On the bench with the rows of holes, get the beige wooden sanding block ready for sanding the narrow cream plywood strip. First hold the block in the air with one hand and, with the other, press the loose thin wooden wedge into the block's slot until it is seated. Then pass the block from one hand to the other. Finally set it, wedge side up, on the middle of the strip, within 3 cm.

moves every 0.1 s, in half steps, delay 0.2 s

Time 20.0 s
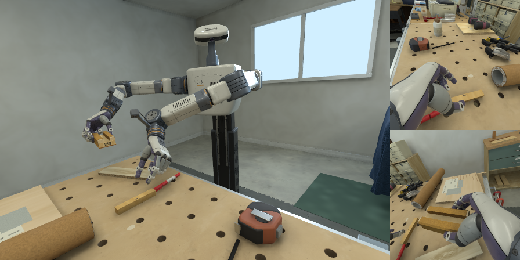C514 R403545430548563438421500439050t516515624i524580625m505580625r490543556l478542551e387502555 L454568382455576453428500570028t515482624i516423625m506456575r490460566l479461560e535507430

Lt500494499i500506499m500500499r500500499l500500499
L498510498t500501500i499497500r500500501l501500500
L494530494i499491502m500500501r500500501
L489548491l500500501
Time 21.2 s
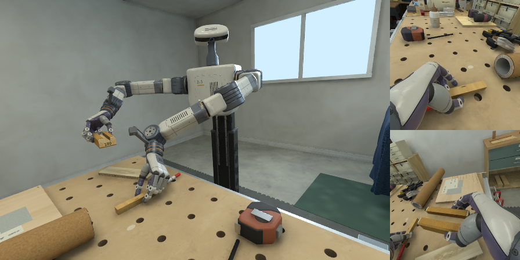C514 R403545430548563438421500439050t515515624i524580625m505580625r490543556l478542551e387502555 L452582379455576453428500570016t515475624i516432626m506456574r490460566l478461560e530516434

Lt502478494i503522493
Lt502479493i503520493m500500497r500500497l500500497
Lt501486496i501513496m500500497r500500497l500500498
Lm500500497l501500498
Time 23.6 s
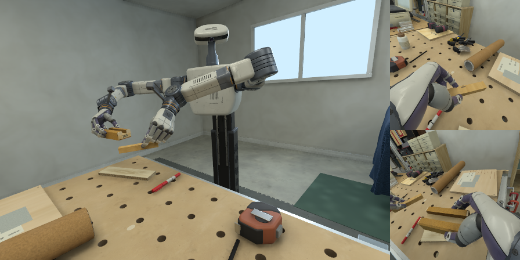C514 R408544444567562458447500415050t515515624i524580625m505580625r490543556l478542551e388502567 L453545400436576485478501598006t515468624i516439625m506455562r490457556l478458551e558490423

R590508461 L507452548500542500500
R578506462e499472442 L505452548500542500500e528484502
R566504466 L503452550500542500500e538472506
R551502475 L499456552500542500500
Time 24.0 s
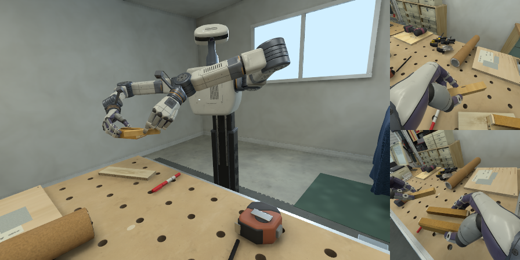C514 R421544442571561465456499410050t515515624i524580625m505580625r490543556l478542551e387502561 L454537409435576502503500600006t515468624i516439625m506455562r490457556l478458551e568484423

R541504482 L493464556500542500500
R523500489 L477490553502536500500
R512502495 L463518548502526500500
L460536536502514500500
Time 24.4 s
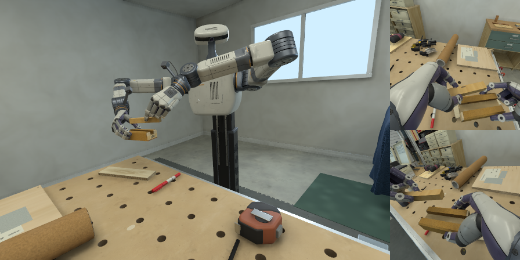C514 R433545436571561465457499410050t515515624i524580625m505580625r490543556l478542551e388498552 L455528420438576519530501595006t515468624i516439625m506455562r490457556l478458551e573479424

R498502500 L465536524500506500500
Rt505543485i498477496m500477493 L479524511
L492512504
hold
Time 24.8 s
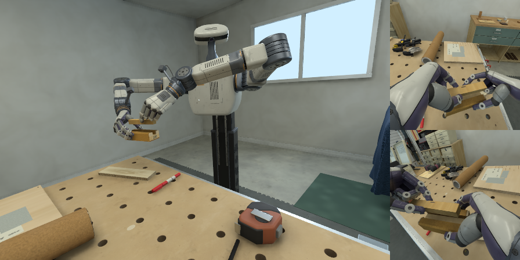C514 R436546435571561465456499410050t515515624i524580625m505580625r490543556l478542551e388497550 L448531429442576529545500589006t515468624i516439625m506455562r490457556l478458551e568481424

Lt505478492i504521491
hold
L500504500500498500500
L502516500500494502500
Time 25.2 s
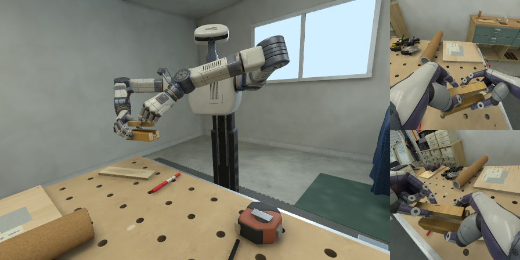C514 R436546435571561465456499410050t515515624i523580626m506580625r490543556l478542551e388497550 L447534430442576529545500589006t515468624i517439625m506455562r490457556l478458551e566483424

L502526500500494504500
L502526500
L500520500500498502500
L500514500e496504500
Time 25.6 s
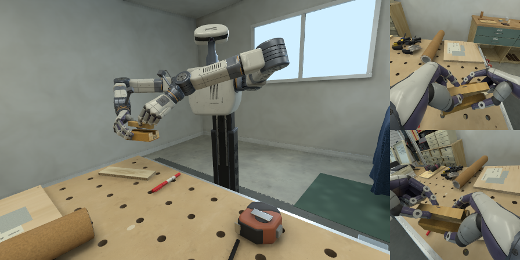C514 R435546435571561465456499410050t515515624i523580626m506580625r490543556l478542551e388497550 L447535430441576528543501590006t516468624i520440625m506455563r490457556l478458551e566485423

Re500492500 L500512502t503486496i499515495
Lt500498499i499502499
Lt500502500i501498500
Lt500504500i501496500
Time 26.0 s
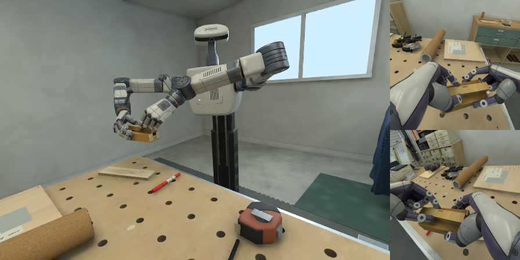C514 R436546435571561465456499410050t515515624i523580626m506580625r490543556l478542551e388497550 L447539429440575527542501591006t516468624i520440625m506455563r490457556l478458551e566487423

L500502500
Li500499500
R500498500 L502496500i500501500
L506482498
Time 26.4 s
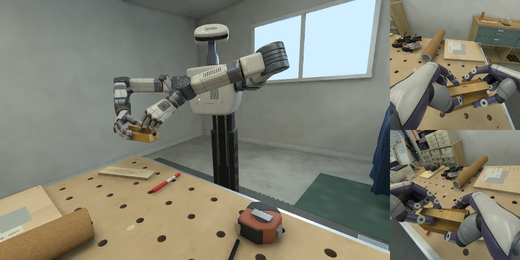C514 R436546435571561465456499410050t515515624i523580626m506580625r490543556l478542551e388496550 L447540430440575527542501591010t516471624i520436625m506455563r490457556l478458551e566487423

L514470493
L523466489498502500500t500502500i500499500m500501502r500501502l500501501
L527470488498504498500i498498500m500501505r500503503
L527476488t499502500i497497500m500502507r500502506l501502505
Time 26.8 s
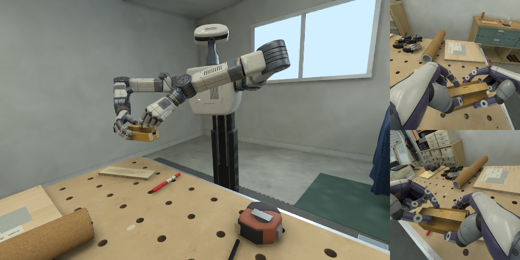C514 R435546435571561465456499410050t515515624i523580626m506580625r490543556l478542551e388496550 L447538429440575527542501591012t516472624i520436625m506455563r490457556l478458551e567485423

L520484493498502498500i497497500m500501507l501501503
L512492495i497498500m500500506r500500503l501501506
Li498498500m500499504r500500502
Lm500500502r500500502l500501504
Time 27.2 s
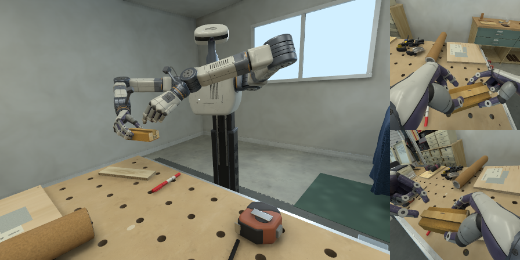C514 R436546435571561465456499410050t515515624i523580626m506580625r490543556l478542551e388496550 L453532427441576527543502590014t515474624i517434625m506457569r490460561l479460555e573482423

Lm500500502r500500502l500500502
Lm500500501r500500502l500500501
Lt500503501i499496501m500500503
Lt499513503i500485503m499500515r500504508l500500502
Lt500525502i500473501m498483539r499497532l502503519
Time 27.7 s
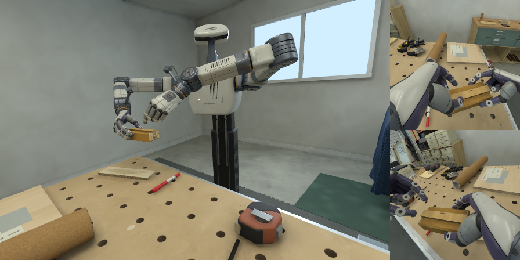C514 R436546435571561465456499410050t515515624i523580626m506580625r490543556l478542551e388496550 L453532427441576527544502590015t515475624i516431625m506457574r490460564l479461559e573481424

Lt500531499i505471498m497451547r495461555l498483544
Lt501525497i503479497m499440534r496436547l493448544
Li505488497m500454512r498442523l490437523
Lt500506498m500478500r502470503l493453500
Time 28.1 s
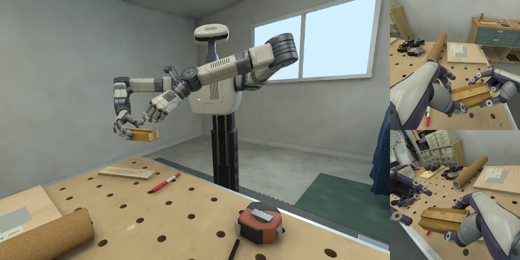C514 R436546435571561465456499410050t515515624i523580626m506580625r490543556l478542551e388496550 L453532427441576527544502590059t515498626i516406627m504441613r489457599l480463581e573481424

Lr501486498l500481494
Lm500497500l502494497
Ll502498499
Li500497499
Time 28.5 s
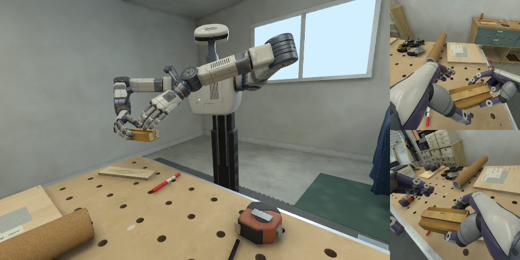C514 R436546435571561465456499410050t515515624i523580626m506580625r490543556l478542551e388496550 L453532427441576527544502590096t515512623i521397625m504395625r488398623l470400604e573481424

hold
Ll500499500
Ll500498499
L502502500506498500500t500483502i500512501m500512500r500512500l500507504
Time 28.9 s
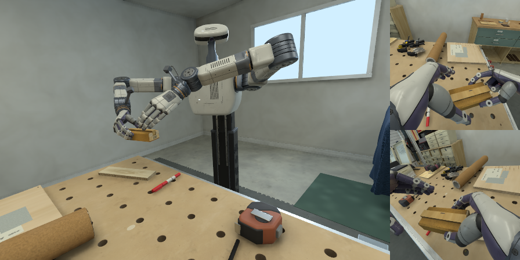C514 R436546435571561465456499410050t515515624i523580626m506580625r490543556l478542551e388496550 L453532427441576527544502590096t515512623i521395625m504393625r487393622l472398603e573481424

L506504496514496499500i500512501
L512506491524492501500t500485501i500513500m500511500r500512500l500508504
L517508489532488500500t500491500i500510500m500512500r500512500l500511503
L519512487536484500500t500496500i500505500m500511500r500505500l500505502
L521512487538484498500t500497500i500505500m500505500r500505500l500505501
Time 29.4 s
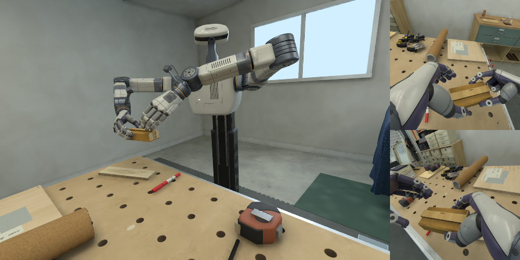C514 R435546435571561465456499410050t515515624i523580626m506580625r490543556l478542551e388496550 L454532426440574532541495591075t515496625i521407625m504405625r487405622l472404607e574482423

L519514487540484498500t500496500i500501500r500503500l500501500
L519512487540484500500t501484499i500508500m500502500
L519514489540484500500t500495500i500503500e518514499
L520512491540484500500t501485498i500510499m500507499
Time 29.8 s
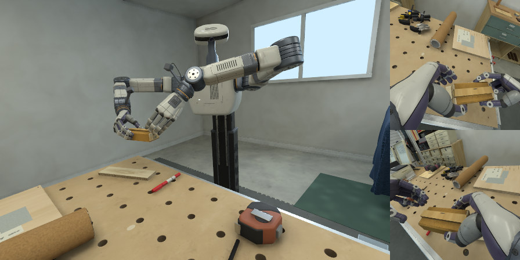C514 R436546435571561465456499410050t515515624i523580626m506580625r490543556l478542551e388496550 L458534424437565542532472591062t515491625i521414625m504414626r487413622l473414610e578484423

L516512491540484500500t499509500i500497500m500500499
L514514493540484500500m500499500
L512516493540484498500
L510516493540484498500
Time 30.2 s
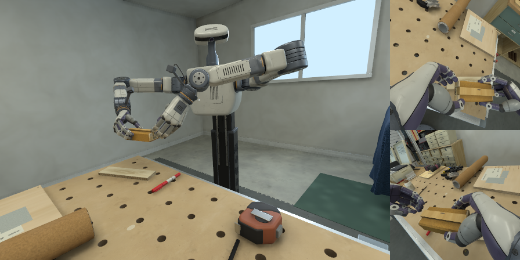C514 R436546435571561465456499410050t515515624i523580626m506580625r490543556l478542551e388497550 L461536423432554550523451584044t516479624i521421625m504418625r487415622l473417611e582488423

L506516496538486500500
L506516498538484500500
L504516500540484500500
L502516500540484500500
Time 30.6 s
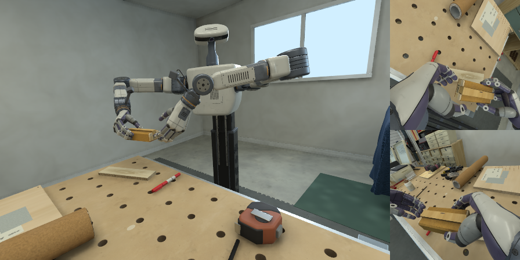C514 R436546435571561465456499410050t515515624i523580626m506580625r490543556l478542551e388497550 L463539422426538556514428568060t515491624i521416626m504416625r487415622l473417611e584493422

L502518500540484500500
L500518500540484500500
L500518502540484500500
L496516504540486500500
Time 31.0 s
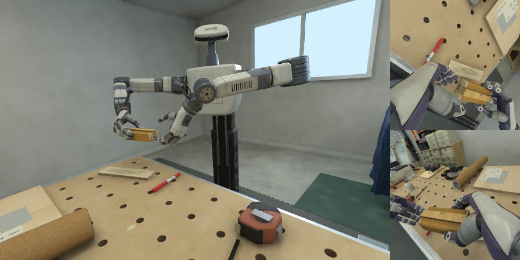C514 R436546435571561465456499410050t515515624i523580626m506580625r490543556l478542551e388497550 L463541422421525556508414550060t515491624i521416625m504416625r487415622l473417611e585499422

L494516504540486500500e498524500
L492518506540484500500
L479516513536484498500
L459514522532488498500
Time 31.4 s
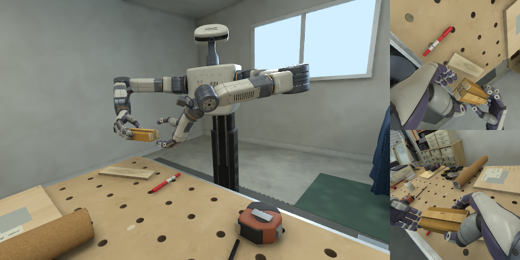C514 R436546435571561465456499410050t515515624i523580626m506580625r490543556l478542551e388497550 L462544422415509551503403523060t515491624i521416625m504416625r487415622l473417611e584505422

L440508531522492499500t500494500i500505500m500505500r500505500l499503498
L428504536512496499500
L432500536i500505500m500505500r500505500
L444498529t500497500i500502500m500501500r500504500
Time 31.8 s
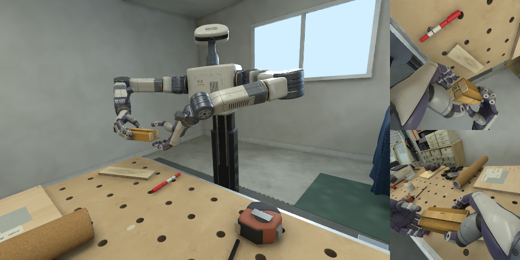C514 R436546435571561465456499410050t515515624i523580626m506580625r490543556l478542551e388496550 L455546425411499545502400502058t515490624i521417626m504417625r487416622l473417611e579509421

L465500518t501486498i500507499m500504499r500506500l500504500
L484500507t500496500i500505500m500505500l500506500
L496502502t500497500i500505500r500505500l500506500
L500502500t500504501i500504501m500504501r500505500l500506500
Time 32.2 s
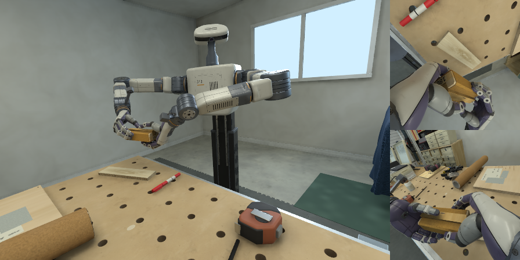C514 R435546435571561465456499410050t515515624i523580626m506580625r490543556l478542551e388496550 L444546431410499544501400500045t515482624i521422625m504422625r487422622l472421609e568508421

Li500505500m500505500r500505500l500506500
Lt500502500i500506500m500505500r500505500l500505500
Li500504500m500506500r500506500l500505500
Li500501500m500505500r500501500l500505500
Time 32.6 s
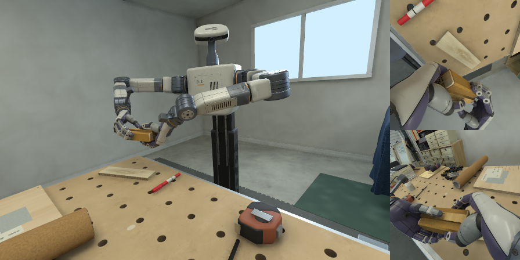C514 R436546435571561465456499410050t515515624i523580626m506580625r490543556l478542551e388496550 L444547431410499544501400500038t515482625i521429626m504428626r487429622l472429609e568509421

Lt501490499i500505499m500502499r500502499l500503500
L500500500t502474494i500513496m500504497r500504499
Lt504461487i499520493m500509496r501505499
L500502500t504458484i499523492m500511496r501506498
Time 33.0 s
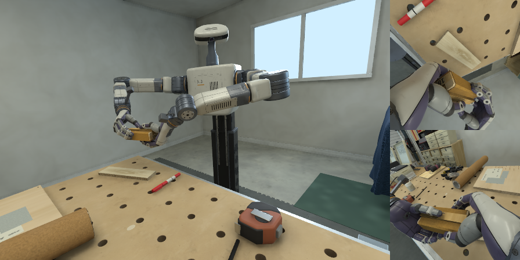C514 R436545435571561465456499410050t516515625i523580626m506580625r490543556l478542551e388496550 L444547431410499544501400500036t515483624i521431626m504431626r487431622l472435609e568509421

Lt504458484i499524492m500513496r501507498l500501500
Lt504459484
hold
Li500524491
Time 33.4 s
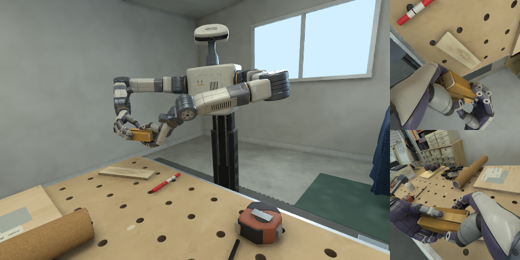C514 R436546435571561465456499410050t516515625i523580626m506580625r490543556l478542551e388496550 L443547431410499544502400501032t515478624i521432625m504432625r488432622l472435609e568509421

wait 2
Rt502543485i498477495m500478493 L500502500
hold
Lt503459484
hold
L502498500t501478495i499512497m501506498r500503499
L502494500t501500500i500500501m500501500r500501500
Lt500502500i500498500m500498500r500498500l500498500
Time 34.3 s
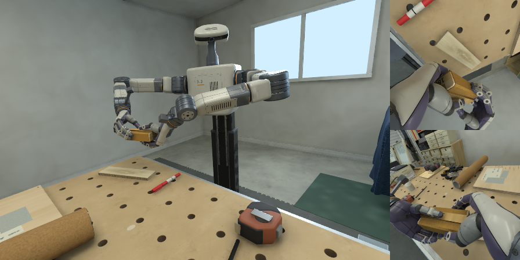C514 R435546435571561465456499410050t515515624i523580626m506580625r490543556l478542551e388497550 L443547431410499544502400500032t515479624i522433625m504432625r488432622l472436609e568509421

Lt500504500i500496500m499496500r500496500l500495500
Lt500508499i500490499m500490499r500493500l500486501
Lt500506499i499490499m500490499r500490500l500487500
L500498500t500502500i499493499m500494500r500493500l500490500
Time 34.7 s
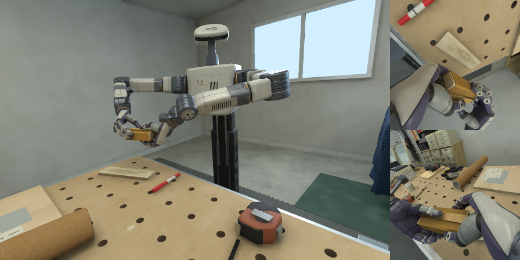C514 R436545435571561465456499410050t515515624i523580625m506580625r490543556l478542551e388496550 L444547431410499544501400500037t515482624i522430626m504429625r488430622l472434609e568508421

Li499499500r500497500
Lt500498501m500501501
L512500495t500511500i500488500m500488500r500488500l501490499
L533502484t500523500i500476500m500476500r500477500l501481496
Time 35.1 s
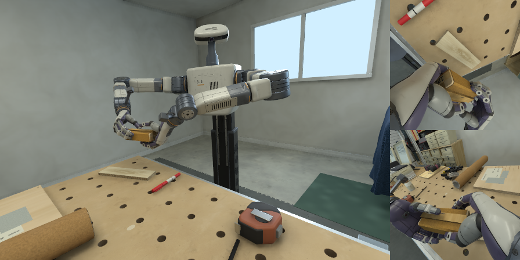C514 R435546435571561465456499410050t514515624i523580625m506580625r490543556l478542551e388496550 L444546431410499544501400500051t515487624i521421625m504421625r488421622l472420609e568508421

L560502471t500523499i500480500m500477500l501481495
L584500457496500502500r500488499e578498502
L580494460488504503500i500496499r500494499l499494497e574492504
L558490471474510503500
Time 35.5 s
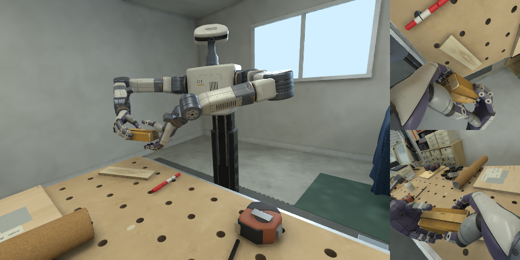C514 R435546435571561465456499410050t514515624i523580625m506580625r490543556l478542551e388497550 L449547428410499544501400500091t515506625i521400626m504400626r488401622l473403606e573509421

L529486484464514502500
L512484491460514502500
Rt505543485 L506484496462512502500
L506484498462512504500
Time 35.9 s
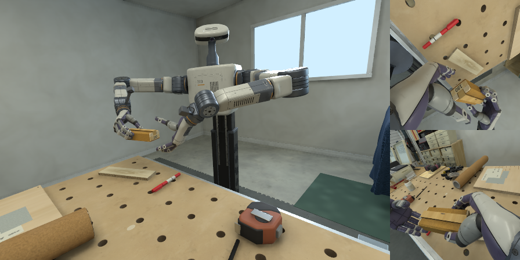C514 R436546435571561465456499410050t514515624i523580625m506580625r490543556l478542551e388496550 L461545422413504548504401515096t515511624i521396625m504396626r487395621l472397603e584507422

L506484498460514504500
L502484498460514504500
L500484498462514504500
L498486500462514502500
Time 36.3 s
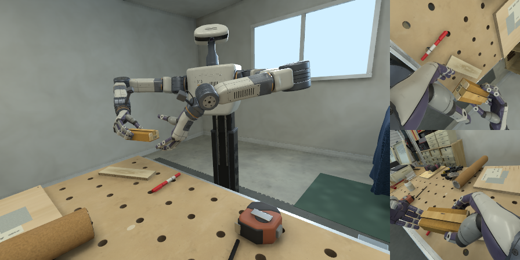C514 R435546435571561465456499410050t514515624i523580625m506580625r490543556l478542551e388497550 L463543422416514553507407536096t515511623i521396625m504396626r487395621l472397603e586502422

L498486500460512502500
L496486502460512504500e498466502
L496486504460514504500
L494486504462514504500
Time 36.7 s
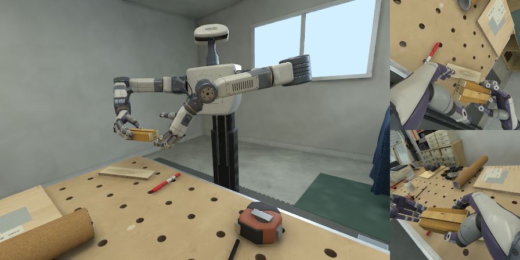C514 R435546435571561465456499410050t514515624i523580625m506580625r490543556l478542551e388496550 L463540422421528555514422561096t515511623i521396625m504396626r487395621l472397603e586497422

L494488504462514502500
L492488504462512504500
Rt506543485 L492490506460512504500
L490490507460512504500
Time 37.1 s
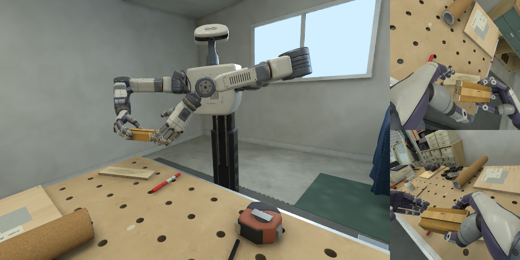C514 R436546435571561465456499410050t514515624i523580625m506580625r490543556l478542551e388496550 L462538422425540553523440577096t515511623i521396625m504396626r487395621l472397603e585492422

L488490507460514504500
L488492507462514504500
L486492509462512504500e490492501
L486492509462512502500e488498499
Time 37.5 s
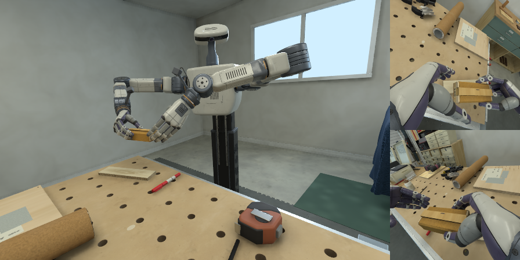C514 R436546435571561465456499410050t516515624i523580625m506580625r490543556l478542551e388496550 L460537423429552547531463588096t515511623i521396625m504396626r487395621l472397603e584489423

L486492509464512504500e490502499
L488494509468510504500
L492498506474508503500
L494496504480506501500
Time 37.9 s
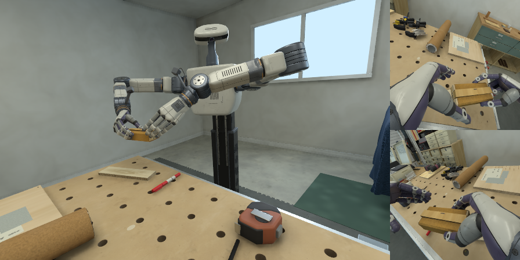C514 R435545435571561465456499410050t516515624i523580625m506580625r490543556l478542551e388496550 L458535424431561539539487591096t515511623i521396625m504396626r487395621l472397603e582489422

L496498502488504501500
L498498502494502500500
hold
hold
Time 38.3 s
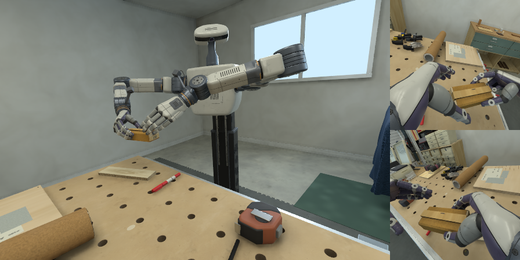C514 R436546435571561465456499410050t516515624i523580625m506580625r490543556l478542551e388497550 L456535425432566533543500590096t515511623i521396625m504396626r487395621l472397603e581490422

hold
Li501500500m501499500r500508501l501502501
Lt500501500i502499500m502499500r500532497l502520506
Lm502498500r502559473l506551498
Lt500501500i502499500r502554448l507561471
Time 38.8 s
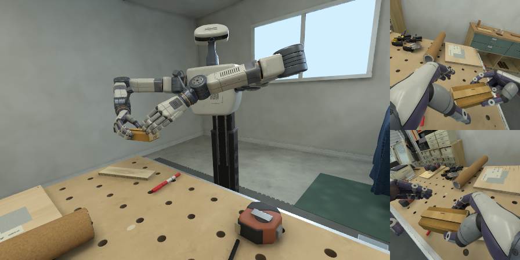C514 R436546435571561465456499410050t516515624i523580625m506580625r490543556l478542551e388497550 L456535425432566532544501590096t515511623i521396625m504396626r488397621l472397603e581490422

Li501499500r503528452l505541452
Lr502506472l503514463
Rt503543485 Lr500500492l500499482
Lr500501497
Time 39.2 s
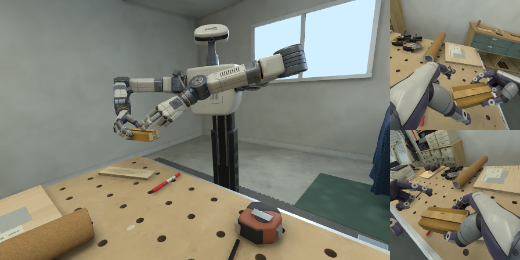C514 R436546435571561465456499410050t516515624i523580625m506580625r490543556l478542551e388497550 L456535425432566532544501590096t515512623i524395624m506394626r490460576l479462579e581490422

L492508504t500484502i500512501m501511500r500500498l500499496
L480520509500502500500
L471534514t500486501i500511500m500511500
L467540514500502498500t500492499i500509499m500511499
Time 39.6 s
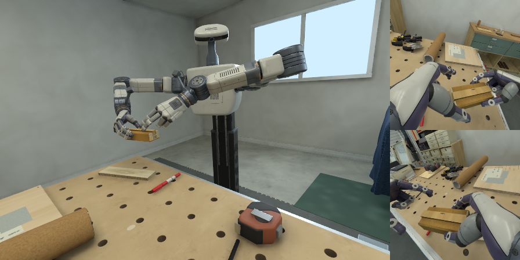C514 R436546435571561465456499410050t515515624i523580625m506580625r490543556l478542551e388497550 L456536425432566532544501590088t515504625i524402626m506400626r490460567l478461560e581490422

L471540512t500499500i500501500m500502500
L478534509t500483499i500509500m500510499r500500498l501500498
L488524507t500495500i500503500m500502500r499500500l501500500
Lt501480498i499511500m500510499r500500498l500500499
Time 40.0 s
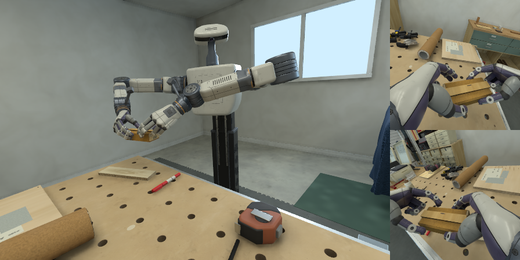C514 R435546435571561465456499410050t515515624i523580625m506580625r490543556l478542551e388497550 L450542428433566533545500589067t515493625i524412625m506410625r490460566l478461559e574495421

Lt500506500i500499500m500500501r500500501l500500501
Lt499507500
L500502500t500494499i500503500m500503500r500500501
Lt501474495i499513498m500512497r500500498l500500498
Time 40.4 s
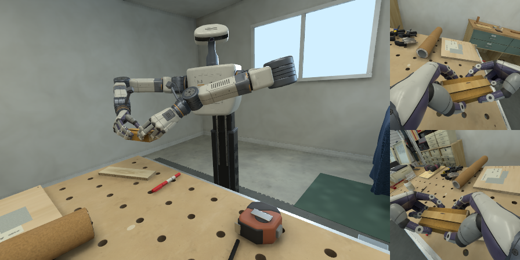C514 R435546435571561465456499410050t515515624i523580625m506580625r490543556l478542551e388497550 L449545429433566533545500589054t516485625i523417626m506416625r490460565l479461558e572498421

Lt503459489i499521497m499520495r500500497
Lt504458486i499521496m499520494r500500497l501500497
Lt504457486i499523496m499521495r500500497l501499497
Li498523496r500500497
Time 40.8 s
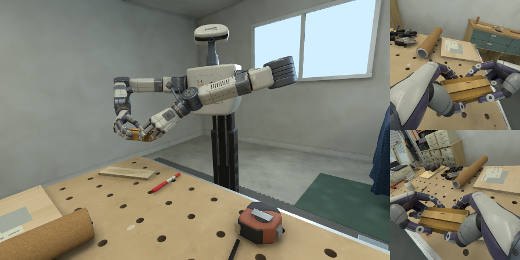C514 R435546435571561465456499410050t515515624i523580625m506580625r490543556l478542551e388497550 L449546429433566533545500589051t515484624i523419625m506418625r490460564l478461558e572498421

Lr500500497l500500498
Lm500521494r500500497l500500498
hold
Rt502533491i499483497m500483495 Lt504457485r500499497l500499498
Rt501512499i500494500m500494499
Rt500499500i500501500m500501500
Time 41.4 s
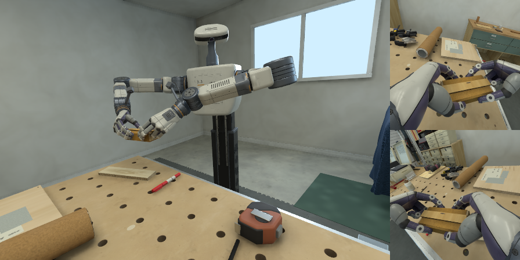C514 R435546435571561465456499410050t515515624i523580625m506580625r490543556l478542551e388497550 L449546429433566533545500589050t515484624i523419625m506419625r490460559l479460554e572498421

Rt500497500i500503500m500503500 Lr499499499l500499499
Rt500496500i500505500m500505500
Rt500485499i500514500m500514500r500498504l500498504
Rt500488499i500511499m500512500r500499503l500499503 Lr500498499
Rt500494499i500504499m500504500r500498507l501498506
